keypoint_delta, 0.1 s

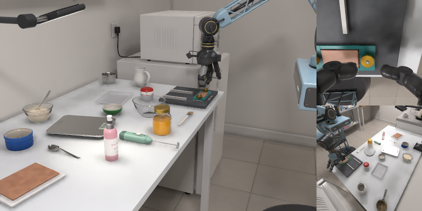R 232 432 1482, 1 100 0, 44 0 90, 35, tips 0 -31 158, 30 124 158, 0 28 160, -30 125 157. Camera 492, 0 34 94, 100 0 0

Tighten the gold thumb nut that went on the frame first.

R500512499497499496502499503t500500500i500501499m500500500r500501500
